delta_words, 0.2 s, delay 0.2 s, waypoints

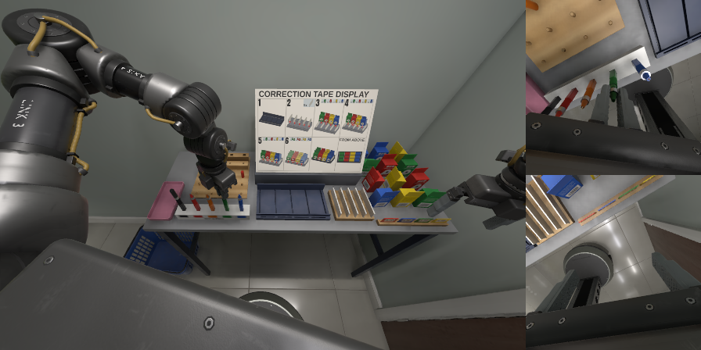R 478 387 198, 0 100 0, 96 0 -27, 110. L -127 459 318, 0 100 0, 77 0 -64, 13. Camera 597, 0 76 65, 100 0 0

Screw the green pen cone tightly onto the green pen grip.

R right 0 L down 9 tipaway 0 close 13
